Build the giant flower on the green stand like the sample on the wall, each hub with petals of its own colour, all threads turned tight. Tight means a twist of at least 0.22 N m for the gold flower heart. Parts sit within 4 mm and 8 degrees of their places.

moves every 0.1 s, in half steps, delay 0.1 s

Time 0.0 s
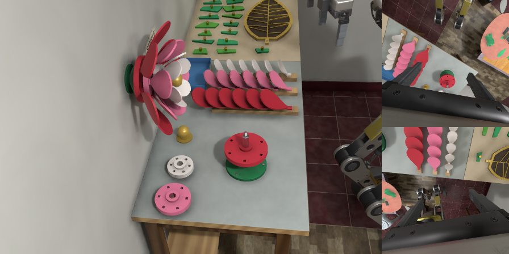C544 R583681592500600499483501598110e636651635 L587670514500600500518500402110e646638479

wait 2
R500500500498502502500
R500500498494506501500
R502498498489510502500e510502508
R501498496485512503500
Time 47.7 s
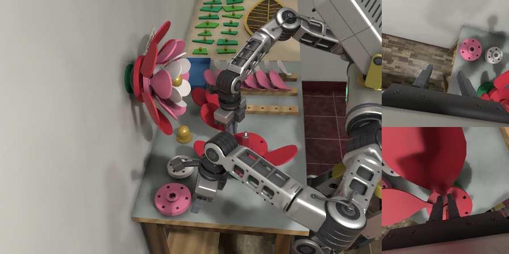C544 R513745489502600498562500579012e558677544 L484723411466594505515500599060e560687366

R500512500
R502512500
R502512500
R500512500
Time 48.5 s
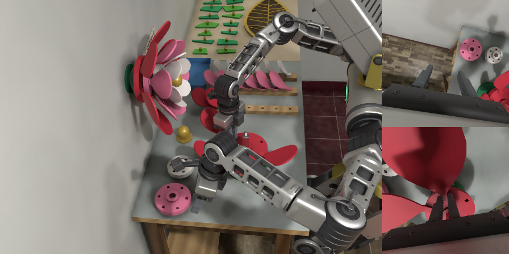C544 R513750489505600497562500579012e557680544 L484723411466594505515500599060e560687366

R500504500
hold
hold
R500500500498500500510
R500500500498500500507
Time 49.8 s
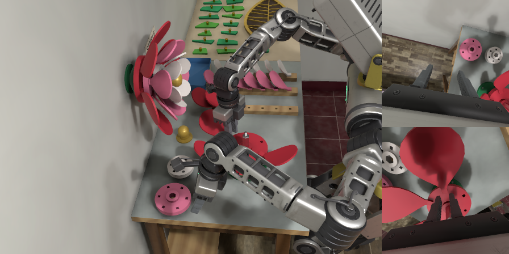C544 R513738489505600497559500581019e559674545 L484723411466594505515500599060e560686366

R510492588500476500511
R512510613500474500500e528498590
R514522624500474500500e535506595
R516526626500474500500e539512594
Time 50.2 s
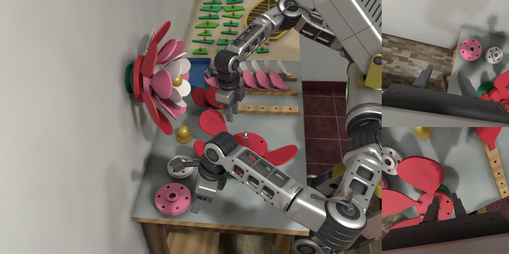C544 R515737509505600497544500590030e565674564 L484723411466594505515500599060e560687366

R516530626500474500500e540518588
R516528626500472500500e544520581
R515534622502474500500e544524571
R512544613502476500500e540528560
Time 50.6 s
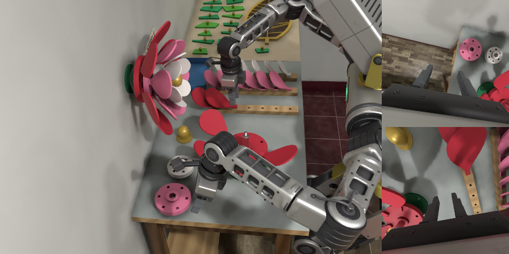C544 R517743536505600498525501597030e574678582 L484723411466594505515500599060e560687366

R510558586500482500500
R506572548500490500500
R502574519
R501562504
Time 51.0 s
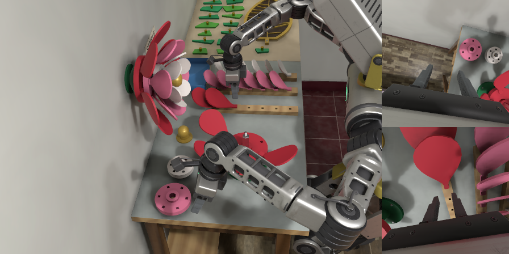C544 R519756552505600498514501599030e577686588 L484723411466594505515500599060e560687366

R502540500502500500500
R500518498
hold
hold
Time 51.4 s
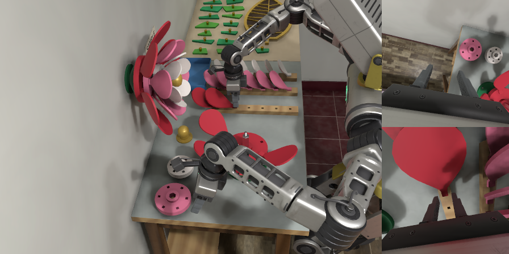C544 R519764552504600499514500599030e577689588 L484723411466594505515500599060e560687366

R500500500
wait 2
R500510500
R500518498
R502522498500498498500e497504497
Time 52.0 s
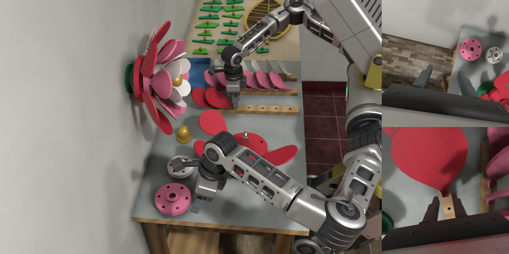C544 R519766552504600499514500599030e576690588 L484723411466594505515500599060e559687366

R502520500e493502494
R500512500
R500504500500500500479
hold
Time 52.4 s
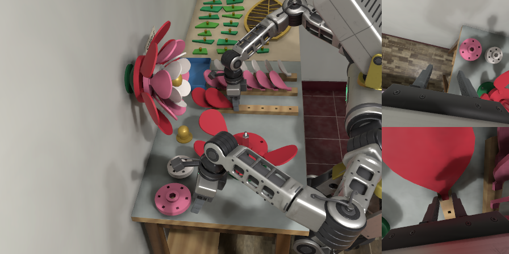C544 R519768552505600499513500599030e575690587 L484723411466594505515500599060e560686366

hold
hold
R498498500
R498484500500500500495
R498466500500500502504
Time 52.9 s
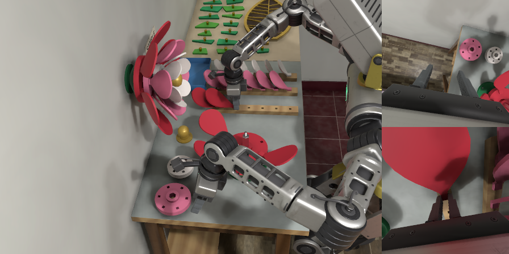C544 R519768552506600499513500599014e575689587 L484723411466594505515500599060e560687366

R498454502500498502500
R498450500500490500500
R498452498500466500500
R499454494500440500500
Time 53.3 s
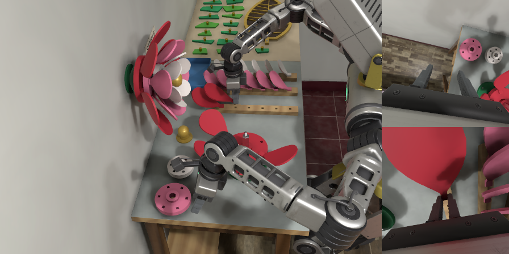C544 R519758552505600500507500600013e577686588 L484723411466594505515500599060e560687366

R504460480500418500500e501482494
R508466463500406502500e496482489
R513472448500402502500e491488486
R515476440500402500500e485492483
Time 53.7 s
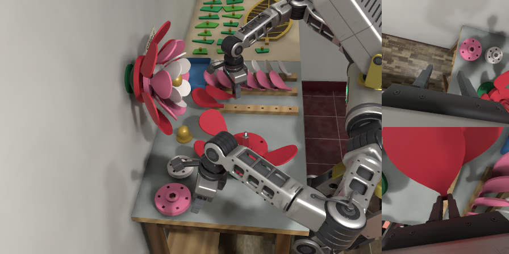C544 R520750546503600502448500585013e577683586 L484723411466594505515500599060e560687366

R514478434498402500500e484492480
R515480432498402500500e482494478
R517482430498402502500e482496478
R517482430498402502500e481496475
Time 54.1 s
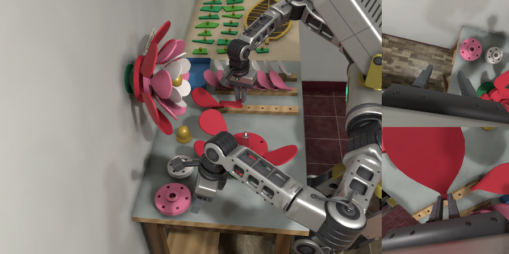C544 R524745532501600503404500529012e573681581 L484723411466594505515500599060e559687366

R517482430498402500500e478498471
R515480430498402500500e476498468
R515480430498402500500e477498466
R517480430498402500500e477498464
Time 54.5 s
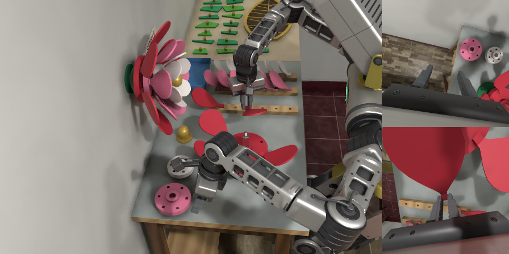C544 R527741517499600502409500458012e568680575 L484723411466594505515500599060e559686366

R517482430498400500500e475504462
R517482430498400500500e474504458
R517482430498402500500e475502454
R517482430500402500500e476502450
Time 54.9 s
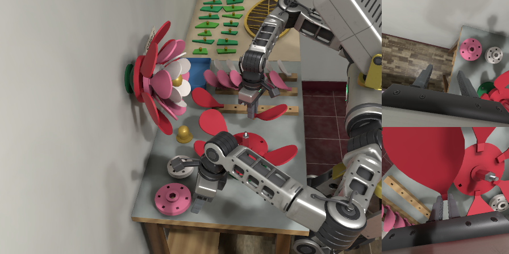C544 R531737502499600500462500408012e563681566 L484723411466594505515500599060e560686366

R517486432500406500500e478504450
R514492437498414500500e480508453
R510508455498436500500e485512466
R507528475500462500500
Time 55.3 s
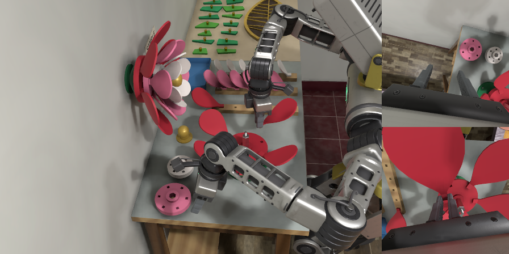C544 R535735488499600499526500404012e559682556 L484723411466594505515500599060e560687366

R504540489500484500500
R500542498
R500530500
R500516502500500500500
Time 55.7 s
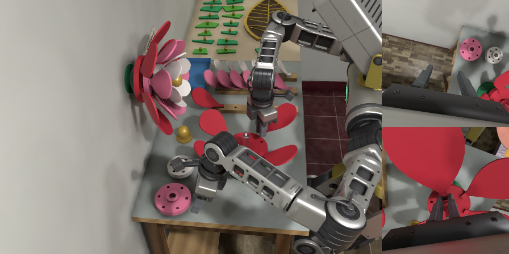C544 R536743486499600499537500407012e557687556 L484723411466594505515500599060e560687366

R500506500
hold
hold
hold
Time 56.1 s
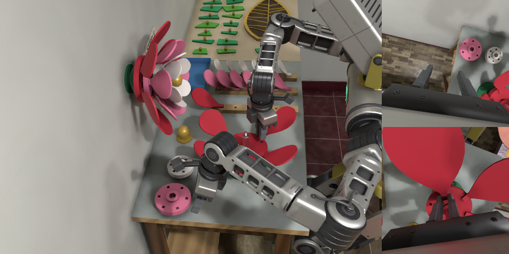C544 R536744486499600499537500407012e557687556 L484723411466594505515500599060e560687366

hold
R500502500
R498506500500500498500
R498510502501500496500
R498510500
R500510500
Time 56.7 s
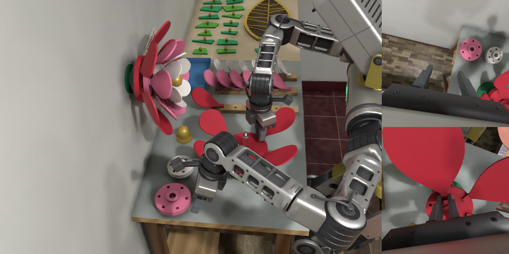C544 R535746486501600500537499407012e557688555 L484723411466594505515500599060e559687366

R500510500
R500510500
R500510500
R500510500
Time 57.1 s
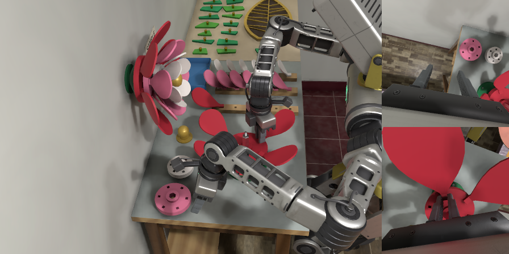C544 R535748486501600500537499407012e557689555 L484723411466594505515500599060e560687366

R500510500
R500510500
R500510500
R500508500
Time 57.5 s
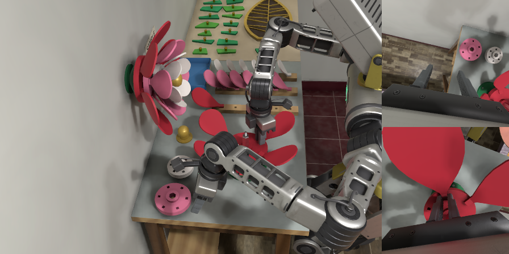C544 R535750486501600500537499407012e556691555 L484723411466594505515500599060e560687366

hold
hold
R500500500500500500510
R500500500500500500507
hold
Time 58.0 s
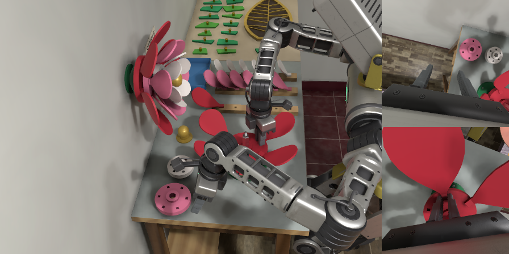C544 R535750486501600500537499407023e556691555 L484723411466594505515500599060e560687366

hold
R500496500
R500480500
R500464500
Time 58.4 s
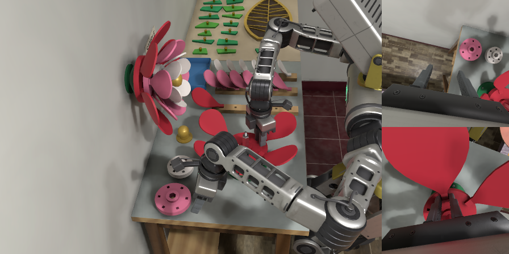C544 R535750486501600500537499407019e557690555 L484723411466594505515500599060e560687366

R500460500500504500500e505472497
R500466500500514500500
R500476502500538500500
R496486507500564500500
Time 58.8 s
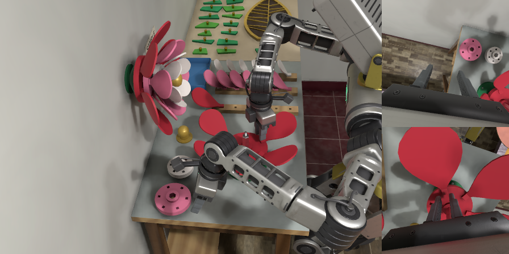C544 R535742486501600500530500405019e558685555 L484723411466594505515500599060e560687366

R489496522502582502500
R483504539502592502511e513484525
R478510555500596500500e517486536
R472512564500596500500
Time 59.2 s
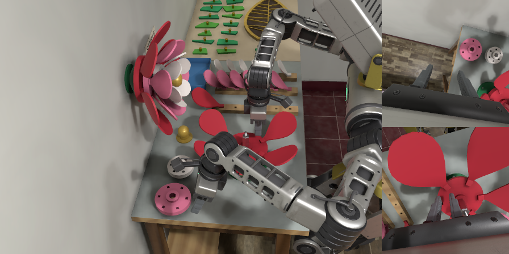C544 R533742492499600500469500405030e560683560 L484723411466594505515500599060e560687366

R471514569502596500500
R470514571502596502500
R470514571502598500500e521494537
R470514571502598500500e520492531
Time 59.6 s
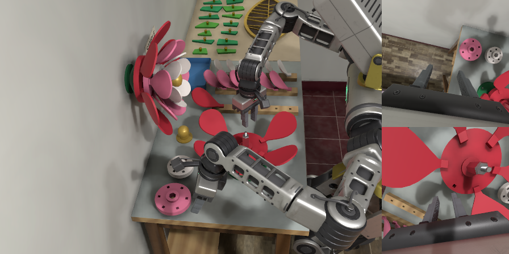C544 R526745506499600501414500449030e564683569 L484723411466594505515500599060e560687366

R470512571502596500500e518496529
R472512572502596500500e515502526
R472514572502596498500e513502523
R473514570502596498500e512504521
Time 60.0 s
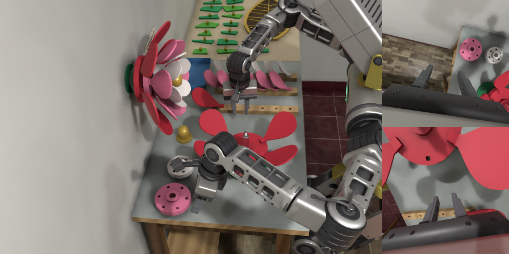C544 R520747522500600502402500518030e568682575 L484723411466594505515500599060e560687366

R471514569502596500500e510506519
R470514571502596500500e509508516
R470514571502596498500e508506512
R473514570500596498500e506508511
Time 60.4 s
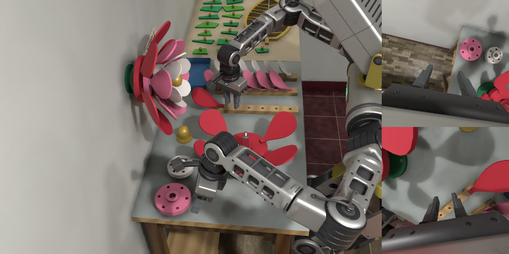C544 R513750537503600502438500578030e570684578 L484723411466594505515500599060e560687366

R471516567500594498500e506508510
R474520564502590498500
R479528549502568500500
R487538530500542500500
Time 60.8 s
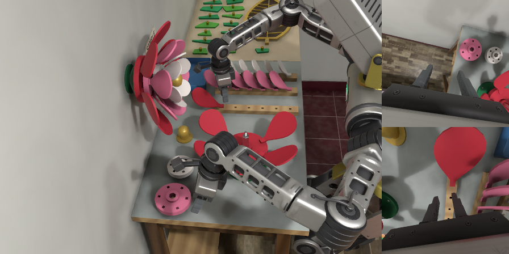C544 R507754551505600500501500600030e570687580 L484723411466594505515500599060e560687366

R495544515500520500500
R499542504
R502528500
hold
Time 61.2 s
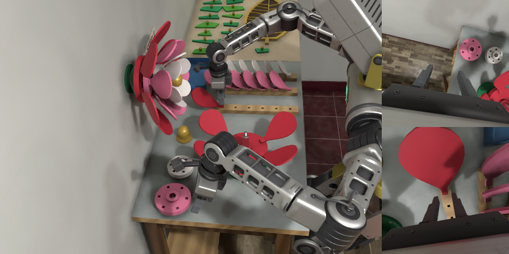C544 R506763554505600499514500599030e569691580 L484723411466594505515500599060e560687366

hold
R500500498
hold
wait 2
R500510500
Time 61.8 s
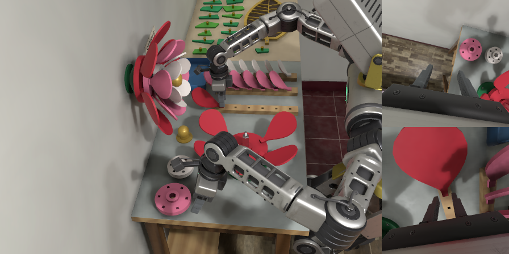C544 R506764553505600499514500599030e569691580 L484723411466594505515500599060e560687366

R500518498
R500522498
R500520498
R500512500e500498498
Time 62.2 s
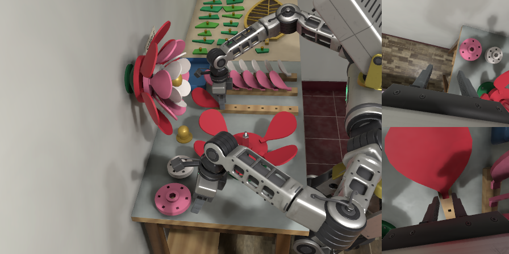C544 R506768553505600499514500599030e568693580 L484723411466594505515500599060e560687366

R500504500502500500479
R500500500
R500500500500500500500
hold
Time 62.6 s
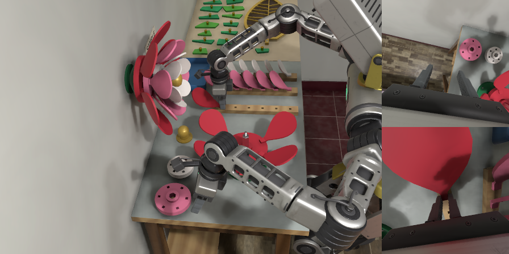C544 R506768553505600500514499599014e568693580 L484723411466594505515500599060e560687366

R500498498 L498502502
R500484500500500500495 L491512514
R498466500 L481528533
R498454500498504500504 L467548556
R498452498498512500500 L455562576
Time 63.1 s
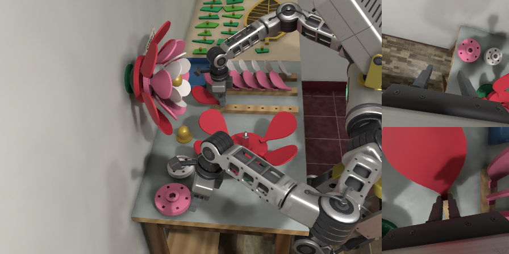C544 R506762553505600500515500599013e569690580 L480729418466594505515500599060e555684370

R504460482500534500500 L448572587
R511464459502556502500e504466493 L448574589
R523460423502572502500e500454482 L451572586
R531454394500580502500e496450471 L454566580
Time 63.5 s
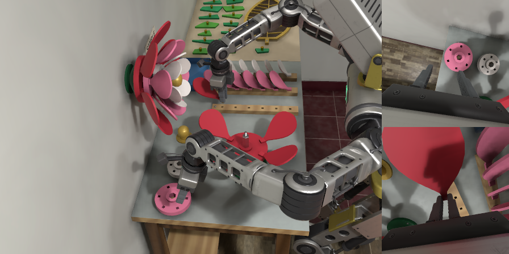C544 R509753544503600498549500587012e570683578 L469744436467594505515500599060e540682385

R536452381500582500500e492448459 L462558561
R536450379500582500500e491446449 L471550541
R536448379500582500500e491444439 L481540521
R536450379502582500500 L488534508
